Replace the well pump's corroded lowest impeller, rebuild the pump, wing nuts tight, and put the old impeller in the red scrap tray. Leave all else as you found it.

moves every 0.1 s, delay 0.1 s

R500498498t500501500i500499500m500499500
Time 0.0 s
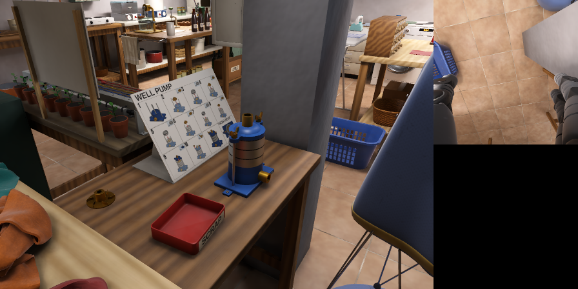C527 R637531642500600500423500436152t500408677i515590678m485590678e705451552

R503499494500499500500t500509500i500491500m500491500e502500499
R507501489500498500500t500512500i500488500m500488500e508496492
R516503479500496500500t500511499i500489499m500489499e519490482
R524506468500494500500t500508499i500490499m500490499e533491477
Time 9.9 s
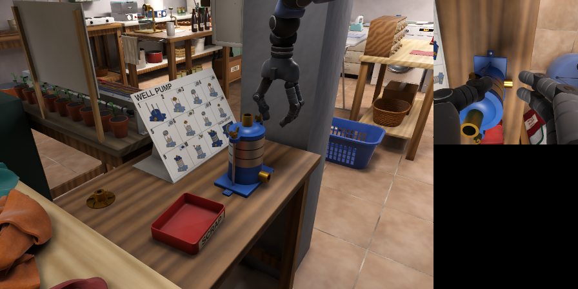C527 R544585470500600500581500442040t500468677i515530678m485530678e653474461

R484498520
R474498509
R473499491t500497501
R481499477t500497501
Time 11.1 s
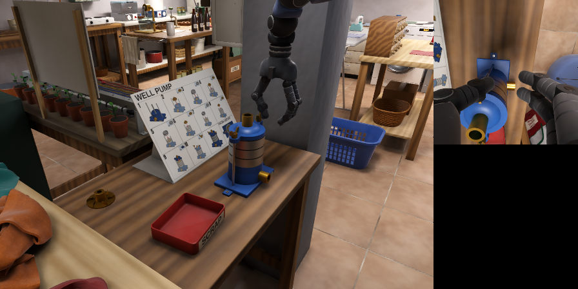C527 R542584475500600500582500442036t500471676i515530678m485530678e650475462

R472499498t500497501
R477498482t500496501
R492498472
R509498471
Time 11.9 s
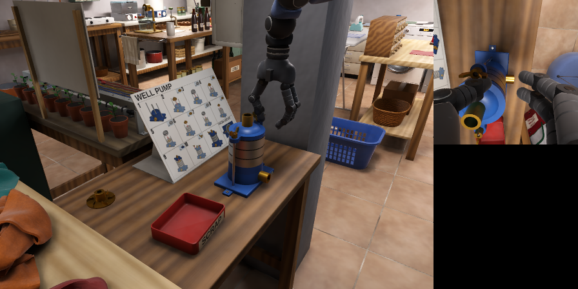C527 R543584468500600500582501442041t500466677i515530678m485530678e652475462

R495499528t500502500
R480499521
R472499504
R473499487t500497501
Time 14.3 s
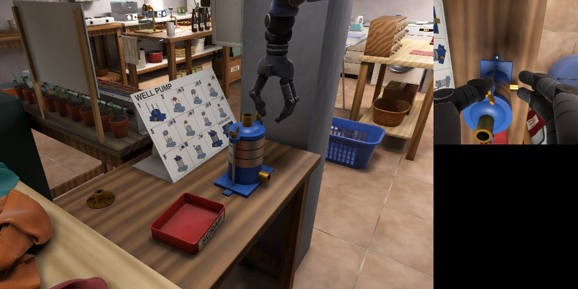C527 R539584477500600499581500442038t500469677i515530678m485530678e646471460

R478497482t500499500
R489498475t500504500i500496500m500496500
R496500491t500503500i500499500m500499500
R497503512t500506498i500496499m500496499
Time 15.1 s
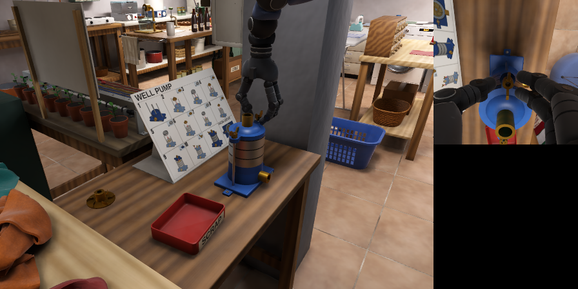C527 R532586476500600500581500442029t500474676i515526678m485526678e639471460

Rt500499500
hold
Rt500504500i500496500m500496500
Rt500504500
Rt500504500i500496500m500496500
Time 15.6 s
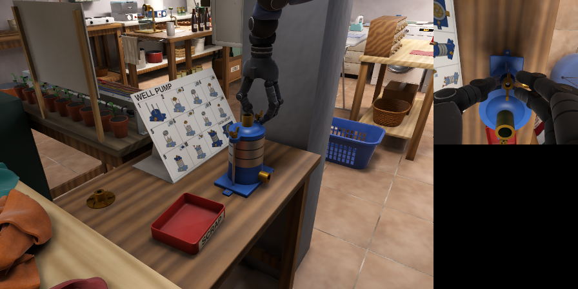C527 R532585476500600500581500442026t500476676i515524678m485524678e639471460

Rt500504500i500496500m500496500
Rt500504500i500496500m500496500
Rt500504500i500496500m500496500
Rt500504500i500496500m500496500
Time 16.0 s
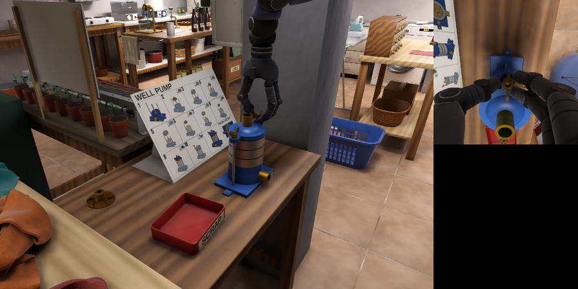C527 R532585476500600500581500442017t500480676i515520678m485520678e639471460

Rt500504500i500496500m500496500
Rt500504500i500496500m500496500
Rt500499500i500495500m500496500
Rt500501500i500499500m500500501
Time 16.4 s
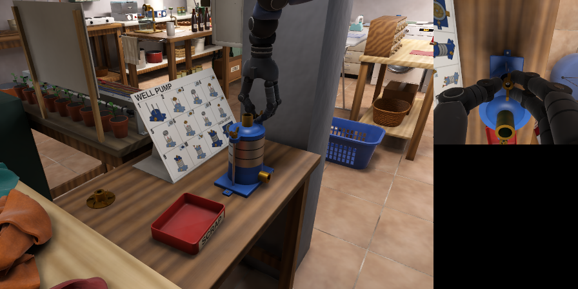C527 R532585476500600500581500442009t500484677i515515678m485515678e639471460

Rt500504499i500498499m500498499
Rt500508497i500497498m500496498
Rt500509496i500494497m500494497
hold
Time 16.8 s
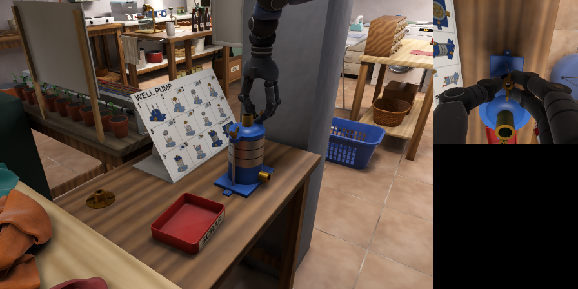C527 R532585476500600500581500442007t500485676i515515678m485514678e639471460

Rt500508497i500493498m500494498
Rt500507498i500494499m500495499
Rt500505499i500495499m500496499
Rt500505498i500495498
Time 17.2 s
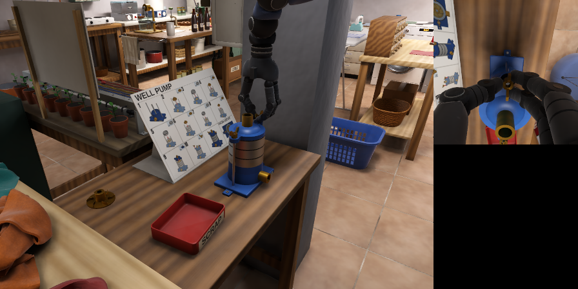C527 R532585476500600500581500442007t500485677i515515678m485514678e639471460

Rt500506498
hold
R500494499
R500486499
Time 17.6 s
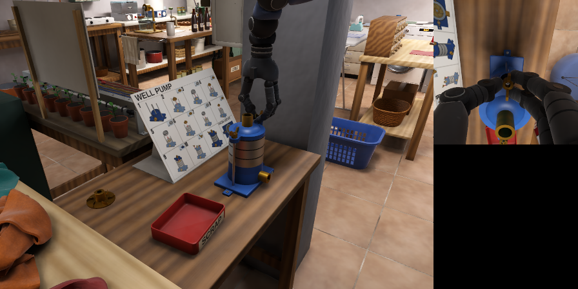C527 R532585476500600500581500442007t500485677i515515678m485514678e639471460

R499475497
R495466494
R485467487
R473475477
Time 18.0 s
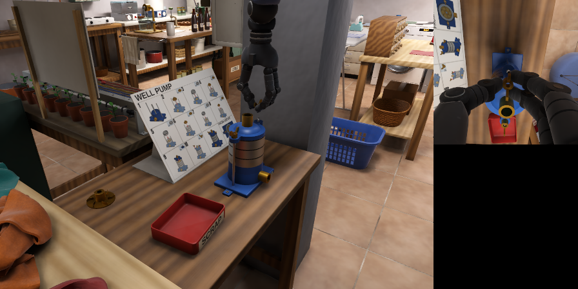C527 R528572474500600500581500442007t500485677i515515678m485514678e637465456

R464486471t500507497
R460496468i500494498
R459504467t500508497m500495498
R460509467i500493498
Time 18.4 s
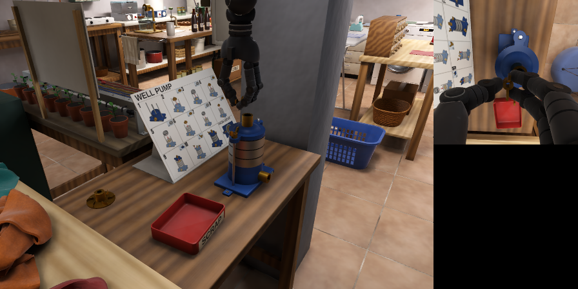C527 R513570462501600501581500442007t500485676i515515678m485514678e625463454

R462513468
R464519469i500493497
R467525471
R471532476
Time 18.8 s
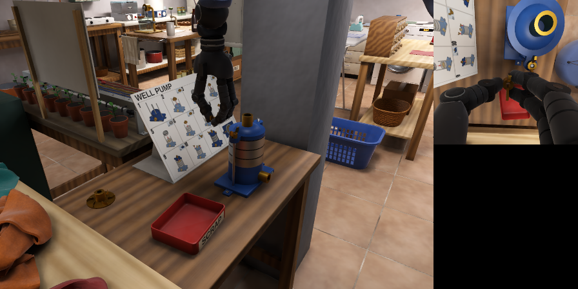C527 R496578448501600501581499442007t500485676i515515678m485514678e607466453

R479537483
R490539491
R498538497
R502539499
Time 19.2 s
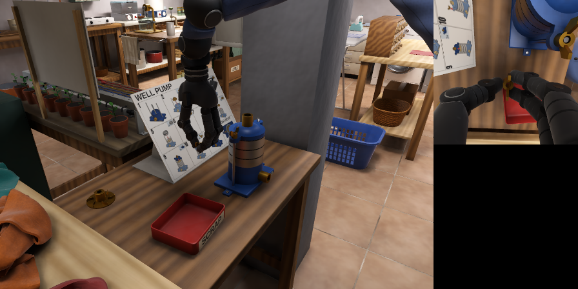C527 R488597442501600500581499442007t500485676i515515678m485514678e593476457

R501538499
R501538499
R501538499
R502538500
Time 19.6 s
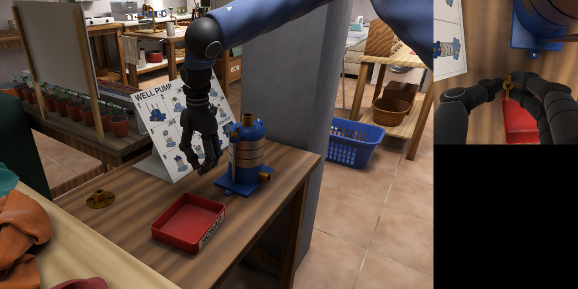C527 R488614442500600500581500442007t500485676i515515678m485514678e589486462

R502535499e489521508
R501530499
R501521499
R501513500
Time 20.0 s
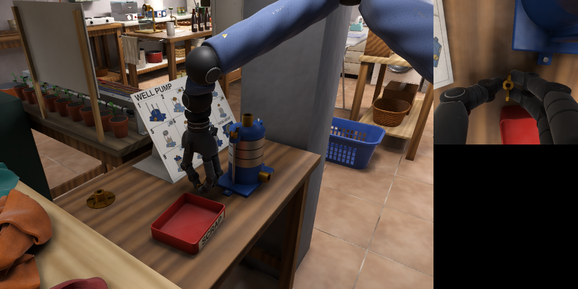C527 R488629442500600500581500442007t500485676i515515678m485514678e585493465

R501506500
hold
hold
Rt500504498i500496499m500497499
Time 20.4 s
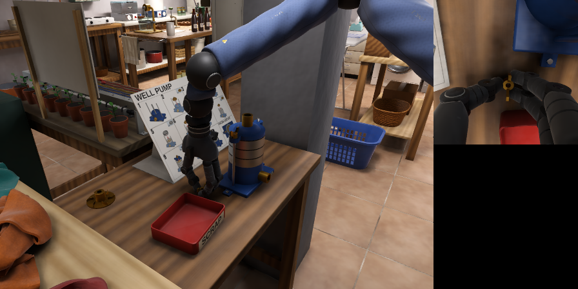C527 R488630442500600500581500442006t500486676i515515678m485514678e585494466

R501500499t500499500i500499500m500499500
Rt500498500i500502500m500502500
R501498499t500497500i500503500m500503500
R502492500t500496500i500505500m500505500
R502484500t500491500i500509500m500508500
R501470499t500491500m500509500
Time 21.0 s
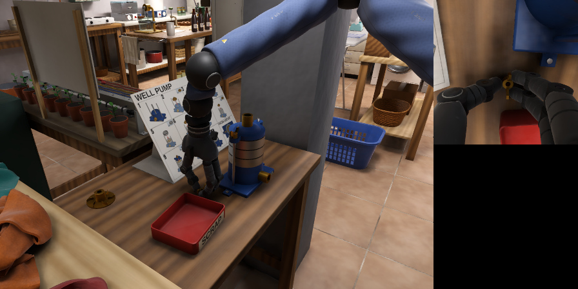C527 R488629442500600500581500442013t500482676i515518678m485517678e585494465

R501460499
R501455499
R501455499m500501500
R501455499
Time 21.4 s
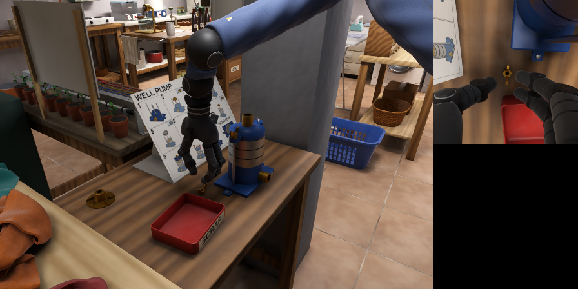C527 R488614442500600500581500442029t500473676i515525678m485525678e590486463

R501456499
R501456499
R503455499t500495500i500505500m500505500
R511454499
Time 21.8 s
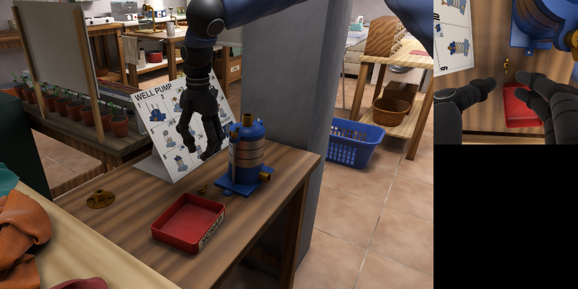C527 R488595442500600500581500442030t500473676i515525678m485526678e594476458

R520454498
R533461498e532482495
R542471497e539487499
R549482497
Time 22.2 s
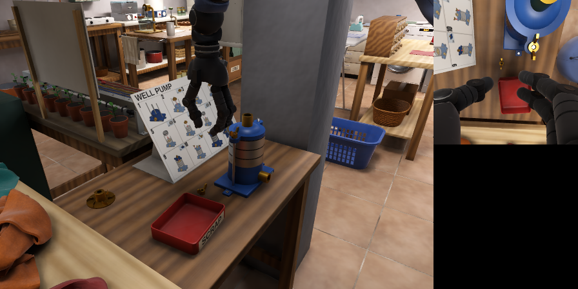C527 R496577442499600500581501442039t500468676i515530678m485530678e606467454

R550492496
R548502496
R542510497
R527519498
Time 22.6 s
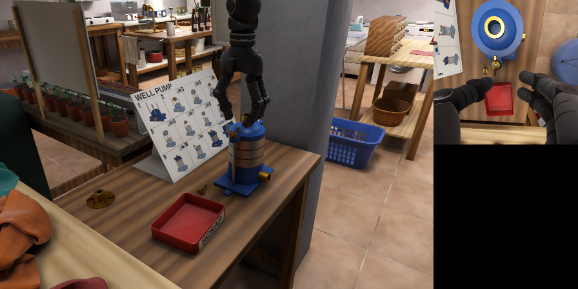C527 R517572441499600500581501442040t500468676i515530678m485530678e627466456

R512524498
R504524499
R502518499
R501509498
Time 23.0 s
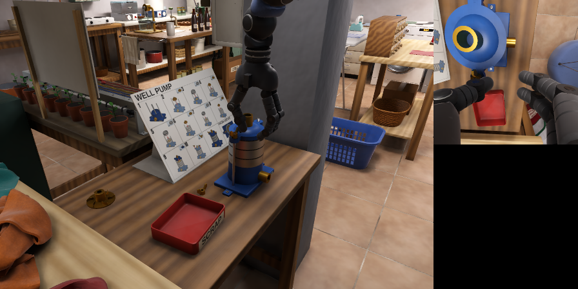C527 R524582440500600500581500442040t500468676i515530678m485531678e631471461

hold
hold
hold
R499499514
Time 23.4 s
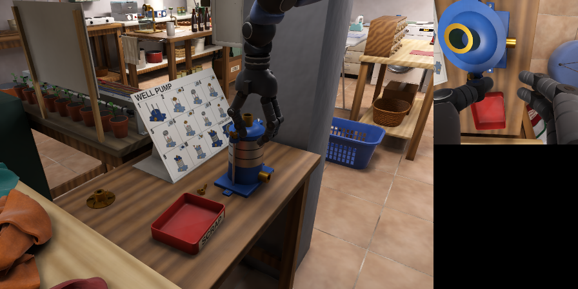C527 R524585440500600500581500442040t500468676i515530678m485531678e630472462

R495498526
R484498521
R474498509t500497501
R474499491
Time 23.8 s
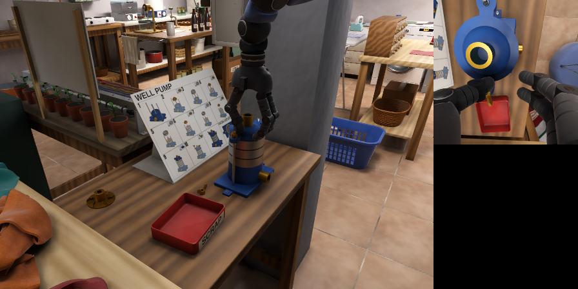C527 R519584448500600500581500442037t500470676i515530678m485531678e625473462

R482499477t500496501
R499498471
R516498474
R527498488
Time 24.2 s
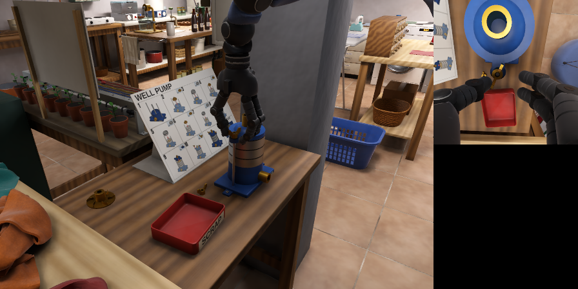C527 R514585439500600501581500442043t500465677i515530678m485531678e622473461

R530498504t500503500e527501503
R521498519t500504500
R507499529t500503500
R489499526
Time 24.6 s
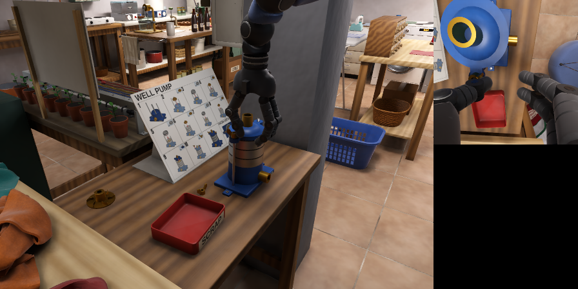C527 R524584442499600500582501443039t500469677i515530678m485531678e630473462

R476499516t500499500
R473499498t500497500
R478498482t500497500
R493497472t500497500
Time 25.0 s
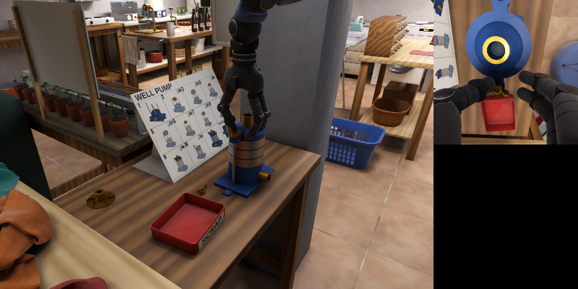C527 R516585448500600500581499442038t500470676i515530678m485531678e623473461

R509498471
R524498483
R530498498t500502500
R524498514t500503500
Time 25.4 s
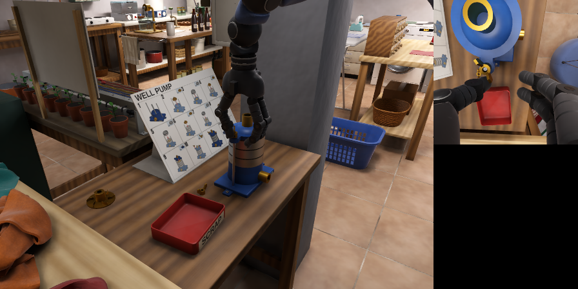C527 R519584438500600501581501442043t500465677i515530678m485531678e627473462

R513499527t500503500
R496499528
R481499521
R473499504
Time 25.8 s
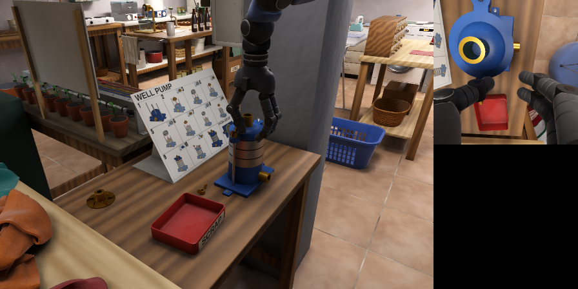C527 R521584447500600500582500442037t500471676i515530678m485531678e627473462

R474499488t500497500
R487498475t500496500
R503498470
R520497478
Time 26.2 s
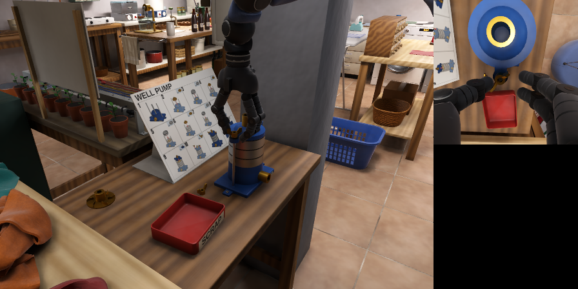C527 R513584442501600500581500442042t500466677i515530678m485531678e620473461

R529497492t500502500
R527498509
R518499523t500504500e519501501
R501500528t500503500e503499499
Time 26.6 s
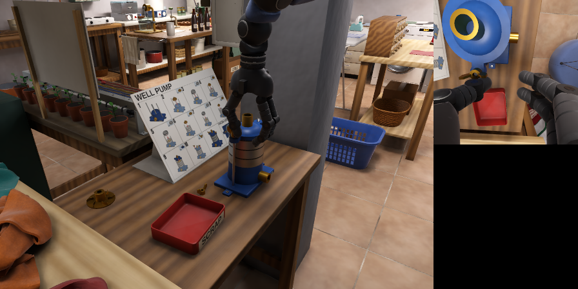C527 R522584439499600500582501442042t500466677i515530678m485531678e629473462

R486499525
R475499510
R472499493t500497501
R482498478t500496501
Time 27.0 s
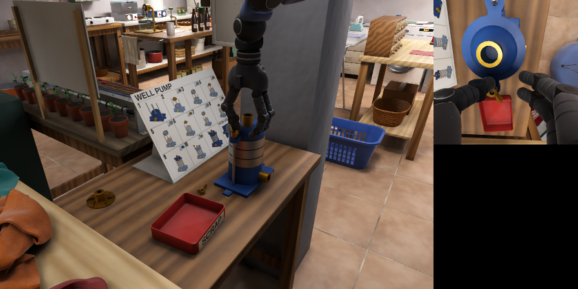C527 R517584448500600500581500442037t500471676i515530678m485531678e622473461

R496498471
R514497475
R527498485t500501499
R529498503
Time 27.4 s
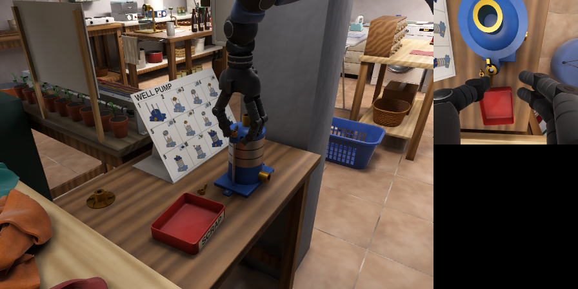C527 R517584438500600501581500442043t500465678i515530678m485531678e625473462

R523499518t500503499
R507499527t500502499
R491499528
R477499516
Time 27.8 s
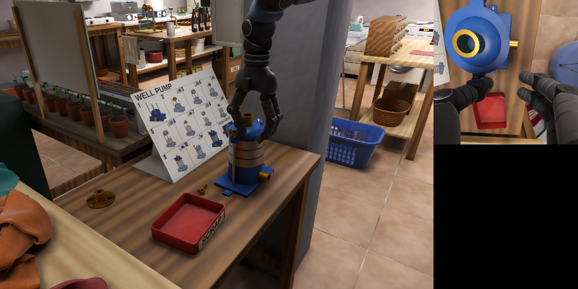C527 R523583445499600500582500442039t500469676i515530678m485531678e629473462

R472498500t500499501
R479498483e475494494
R489498476t500503500i500496500m500496500e484484486
R496499491t500505500i500495500m500495500e492487489
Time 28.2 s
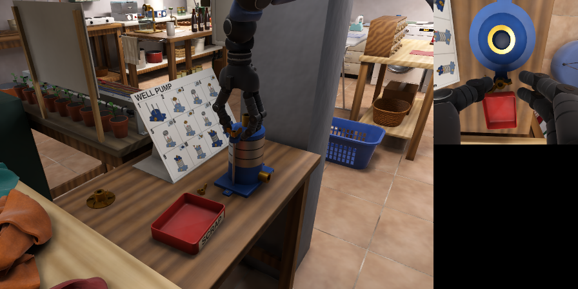C527 R513584444501600500581499442040t500468677i515530678m485530678e619469459

R498502511t500502500i500499500m500499500
R499504517t500505499i500497499m500497499
R499502513t500501500i500499500m500499500
R500499505t500504499i500496499m500496499
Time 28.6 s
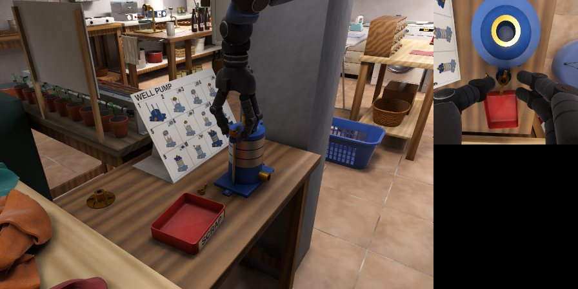C527 R512585447500600500581500442031t500473676i515526677m485527678e619469458

R501498500t500500501i500500501m500499501
Rt500502500i500499500m500499500
Ri500498501m500498501
Rt500505500i500496500m500495500
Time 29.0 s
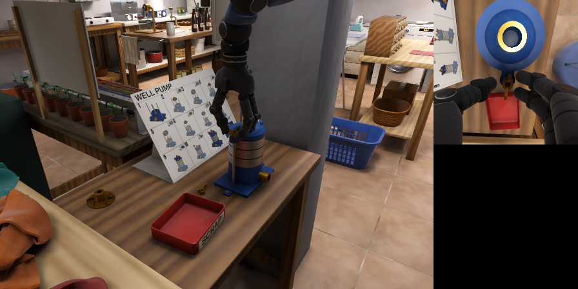C527 R511585448500600500581500442029t500474676i515525678m485525678e619469458

Ri500495500
Rt500504500i500495500m500495500
Rt500504500i500495500m500495500
Rt500504500i500495500m500495500
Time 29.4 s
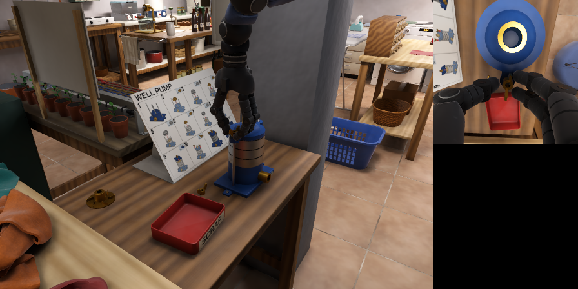C527 R511585448500600500581500442018t500479676i515519678m485519678e619469458

Rt500504500i500495500m500495500
Rt500504500i500495500m500495500
Rt500504500i500495500m500495500
Rt500499500i500500499m500495500
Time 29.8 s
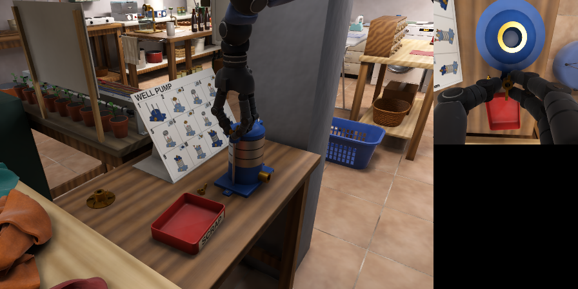C527 R511585448500600500581500442009t500483677i515515678m485514678e619469458

Rt500503499i500497499m500498499
Rt500507497i500495498m500497498
Rt500510496i500492497m500495497
Rt500508497i500494498m500496498
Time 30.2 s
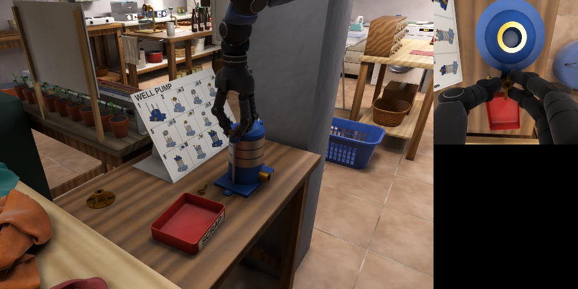C527 R511585448500600500581500442008t500484677i515515678m485513678e619469458

Ri500493497m500495498
hold
hold
hold
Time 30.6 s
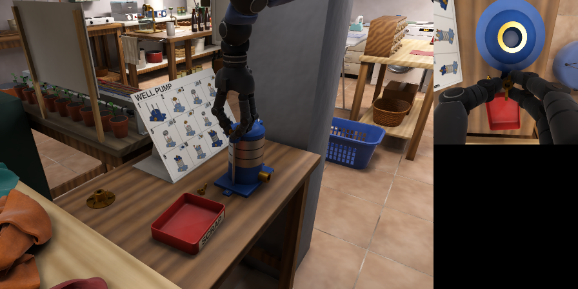C527 R511585448500600500581500442007t500484676i515514678m485513678e619469458

hold
hold
R502498499
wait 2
R501498499
R501497499
R501490499
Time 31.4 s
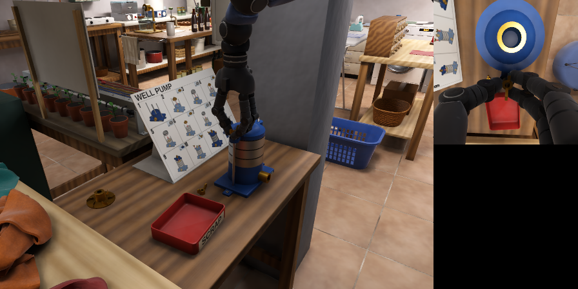C527 R512585448500600500581500442007t500484676i515514678m485513678e619469458

R501482499
R502479496
R504481491
R506494480
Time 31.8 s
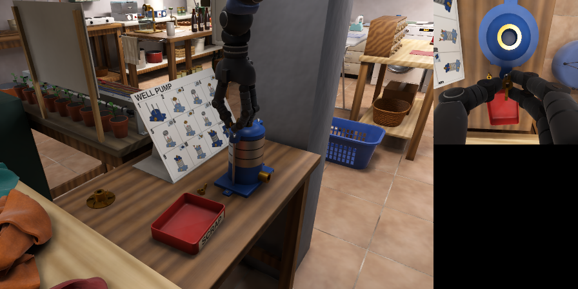C527 R512578446500600500581500442007t500484676i515514678m485513678e621465455

R509510469
R510526465
R509535467
R508541472t500508497i500493498
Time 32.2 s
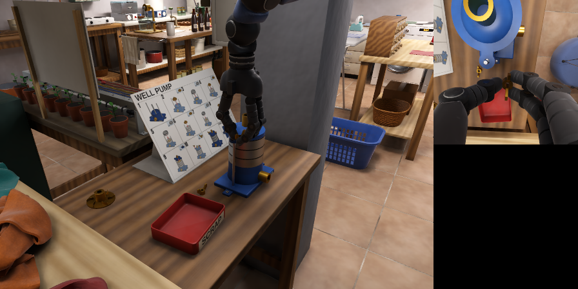C527 R516588432500600501581500442007t500484676i515514678m485513678e619470459

R507544476m500494498
R506548480e482526516
R505549485i500492497e480527515
R504549490e480529515
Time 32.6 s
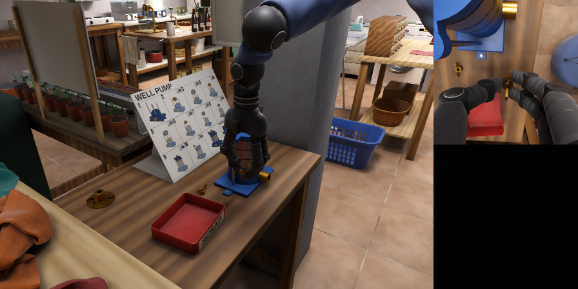C527 R518609424500600500581500442006t500484676i515514678m485512678e610480465

R503548493
R502540495
R502529498
R502517499
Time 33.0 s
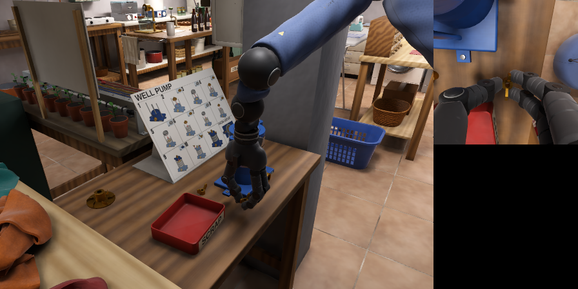C527 R518628422501600500581500442006t500484676i515514678m485512678e603491470

R501509499
hold
hold
Rt500504499i500496499m500497499
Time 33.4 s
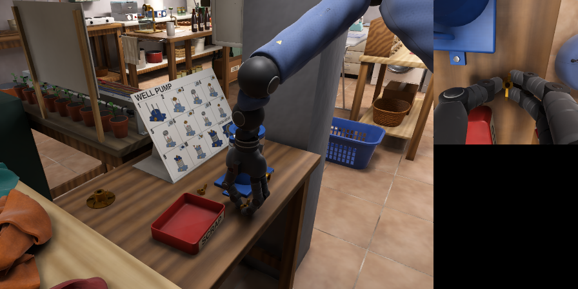C527 R518630422500600500581500442006t500484676i515514678m485512678e602492471

R501500499t500501500i500500501m500499500
R501499499t500498500i500502500m500502500
R501498499t500497500i500503500m500503500
R501492499t500496500i500504500m500504500
R501483499t500492500i500509500m500509500
